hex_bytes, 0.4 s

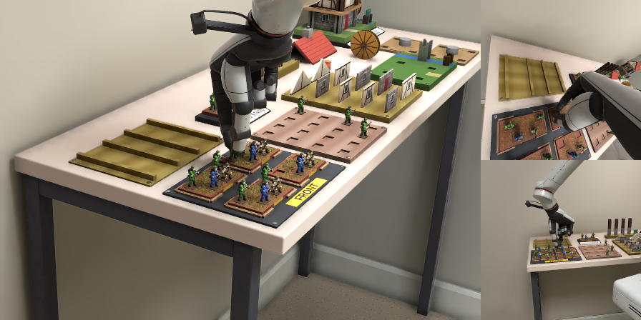R 12 458 1134, 3 100 -6, -32 7 94, 1, tips 21 50 177, 23 82 178, 9 63 98, -14 59 86, -31 57 78. Camera 501, 2 40 92, 100 -5 0

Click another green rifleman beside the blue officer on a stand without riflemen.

800800800800800800F787FF7F27FF7FA8128018017F78438017F78247F380180F
